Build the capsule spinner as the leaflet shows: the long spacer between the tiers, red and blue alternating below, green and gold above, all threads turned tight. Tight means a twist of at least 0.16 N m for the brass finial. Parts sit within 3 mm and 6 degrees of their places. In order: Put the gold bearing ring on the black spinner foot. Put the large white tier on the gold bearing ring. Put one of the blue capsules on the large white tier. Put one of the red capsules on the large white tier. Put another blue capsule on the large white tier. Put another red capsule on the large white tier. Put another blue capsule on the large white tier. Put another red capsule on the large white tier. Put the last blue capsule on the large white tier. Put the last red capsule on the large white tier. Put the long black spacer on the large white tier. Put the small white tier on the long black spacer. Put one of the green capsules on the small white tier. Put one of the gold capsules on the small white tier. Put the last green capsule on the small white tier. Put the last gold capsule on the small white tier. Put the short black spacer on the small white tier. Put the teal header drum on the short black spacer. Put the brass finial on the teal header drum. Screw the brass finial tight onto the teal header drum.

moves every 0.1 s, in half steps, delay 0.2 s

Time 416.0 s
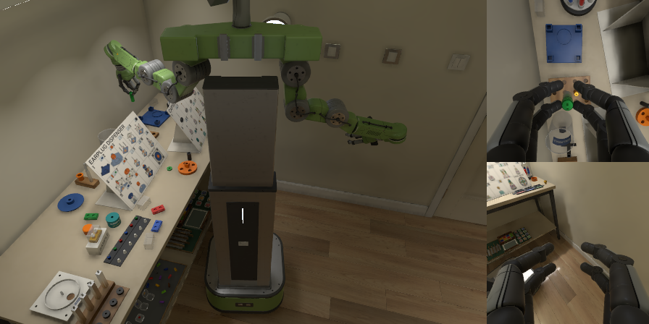C540 R639746595451554569582500558040t518472647i518528646m482528646r482472647e598686553 L348716667508598520592500462014t518516647i518485646m482484647r482516647e400661604

B532490501
B539488500
B545485501
B550484501
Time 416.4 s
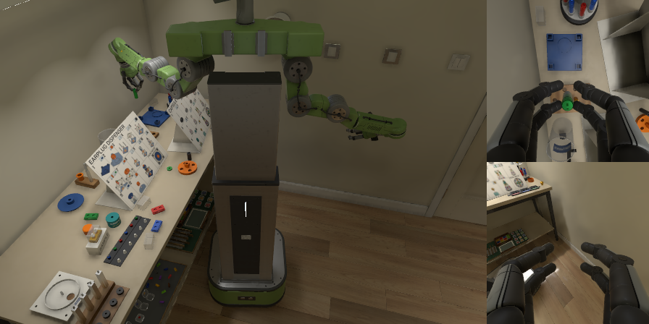C540 R643747609451554569581500558040t518472647i518528646m482528646r482472647e602686566 L352716679508598520592500462014t518516647i518485646m482484647r482516647e404661616

B554483501
Lm500508498 B557482501
B559481502
B560481502
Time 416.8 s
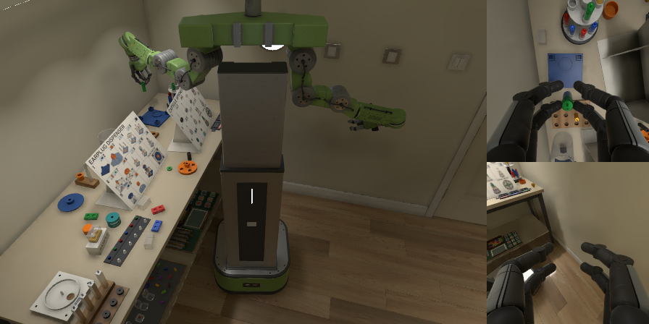C540 R651747631451554569581500558040t518472647i518528646m482528646r482472647e610686587 L360716701508598520592500462014t518516647i518485646m482484646r482516647e411661637

B560481501
B560481501
B558482501
L499498494m500508497 B556483501
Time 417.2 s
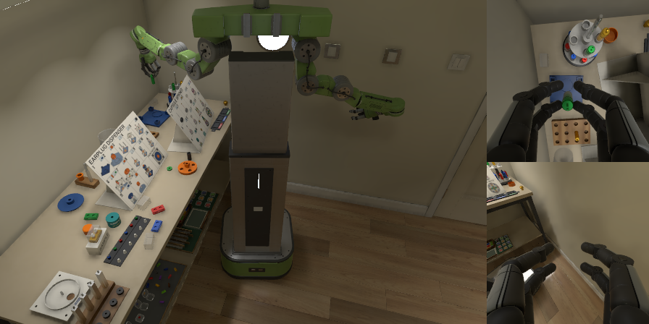C540 R659747657451554568581500559040t518472647i518528646m482528646r482472647e618686613 L368717725508598519593500462014t518516647i518485646m482484647r482516647e420661661

B552483501
B547485501
Lr500492497 B542486501
Lm500508497 B537489501
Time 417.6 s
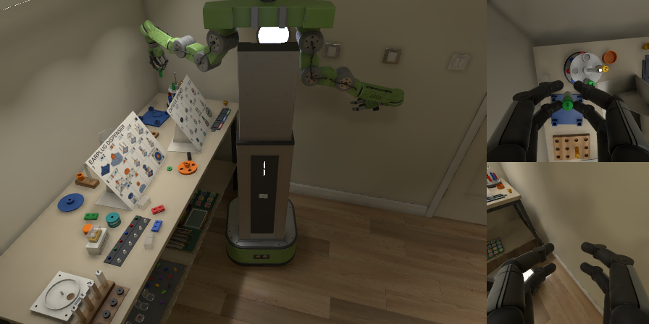C540 R667747679450554568581500559040t518472647i518528646m482528646r482472647e626686635 L375717746508598519593500463014t518516647i518485646m482484647r482516647e427661682

B530490501
B523493501
B515495500
B507498500
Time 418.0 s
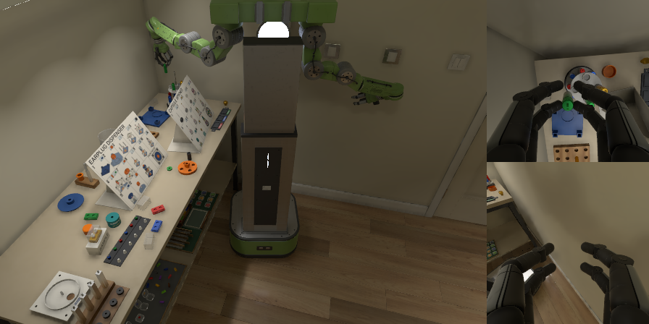C540 R671747692450554568581500559040t518472647i518528646m482528646r482472647e630686648 L379717759508598519593500463014t518516647i518485646m482484647r482516647e431661695

hold
hold
hold
Lr500491497
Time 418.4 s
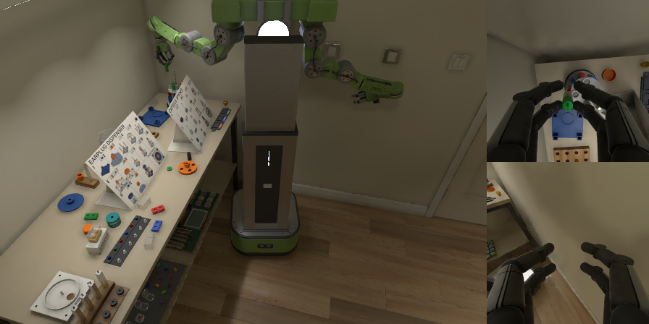C540 R671747693450554568581500559040t518472647i518528646m482528646r482472647e631686649 L379716760508598520593500463014t518516647i518485646m482484647r482516647e432661697

Lm500509497
hold
hold
hold
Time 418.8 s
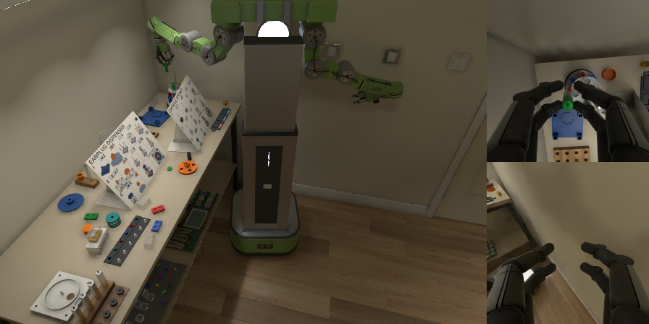C540 R671747694450554568581500559040t518472647i518528646m482528646r482472647e631686650 L379717761508598519593500463014t518516647i518485646m482484647r482516647e432661697

hold
hold
hold
hold
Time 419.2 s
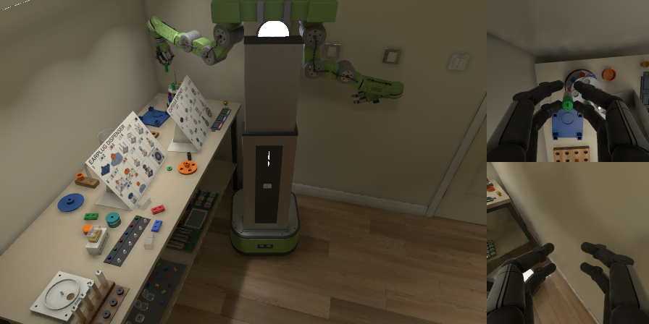C540 R671747693450554568581500559040t518472647i518528646m482528646r482472647e631686650 L379716760508598520593500463014t518516647i518485646m482485647r482516647e432661697

L512512502500494500500
L523526500500486500500r500490498
L538544500500478500500
L548552501500470500500
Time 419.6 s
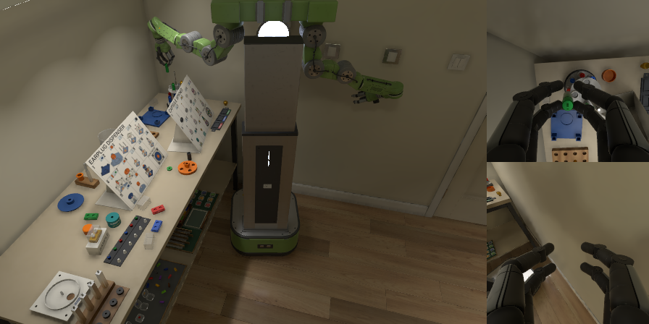C540 R671747694450554568581500559040t518472647i518528646m482528646r482472647e631686650 L381719761507598520594500467014t518516647i518485646m482485647r482516647e434664696

L553556494500466500500r500490497
L547548489500466500500r500490496
L536538488500472500500
L523524490500482500500
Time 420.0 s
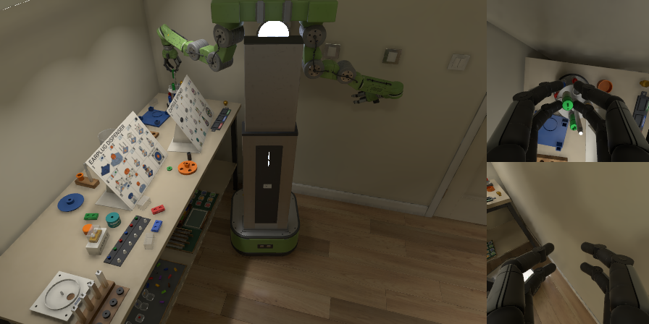C540 R671747694450554568581500559040t518472647i518528646m482528646r482472647e630686650 L391730760502598521599500489014t518516647i518485646m482484647r482516648e443674692

L512512494500492500500
L505506497
L501502498r500491495
Lm500510496
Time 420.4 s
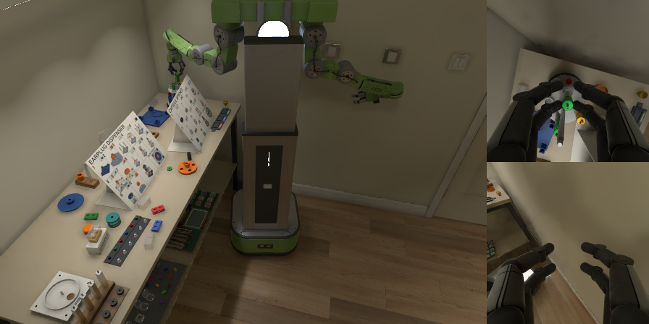C540 R671747694450554568581500559040t518472647i518528646m482528646r482472647e630686650 L394734759500598521600500498014t518516647i518485646m482484647r482515647e447677690

hold
hold
hold
L500502497r500490497
L501506498
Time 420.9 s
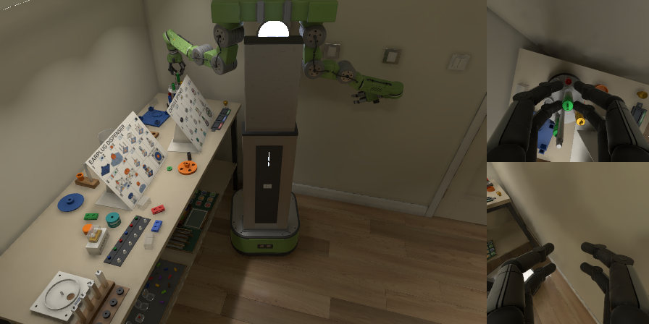C540 R671747694450554568581500559040t518472647i518528646m482528646r482472647e631686650 L395734759500598521600500498014t518516647i518485646m482485646r482516646e447677690

L501510498
L501512498
L500516497
L500516497
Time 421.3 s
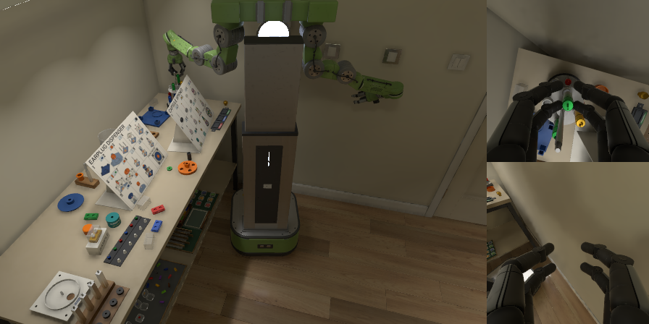C540 R671747694450554568581500559040t518472647i518528646m482528646r482472647e631686650 L395736759501598521600500498014t518516647i518485646m482485646r482516646e447678690

L500518497m500509497r500489497
L498516499
L500514497
L501508498t500503500i500496500m500506497r500493497
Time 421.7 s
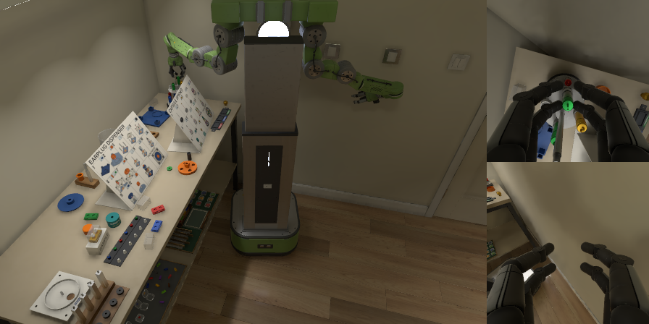C540 R671747694450554568581500559040t518472647i518528646m482528646r482472647e631686650 L395740759501598521600500498014t518516647i518485646m482485647r482516647e447679690

L501504498t500506500i500493500m500502497r500497497
Lt500506500m500501497r500499497
Lm500500498r500500498
Lm500499499r500501499
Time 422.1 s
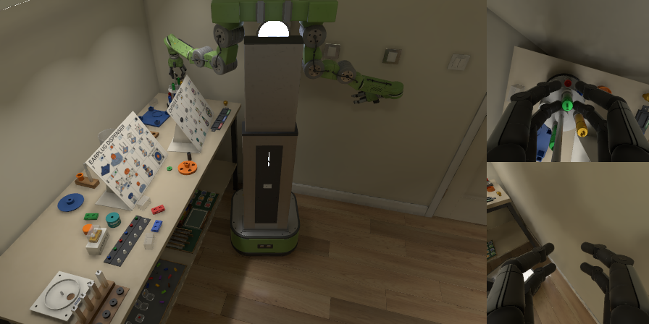C540 R671747694450554568581500559040t518472647i518528646m482528646r482472647e631686650 L395741759501598521600500498024t518521647i518480646m482483645r482516645e447680690

Lm500499500r500502500
Lm500498500r500502500
Lm500497501r500503501
Lm500496502r500504502
hold
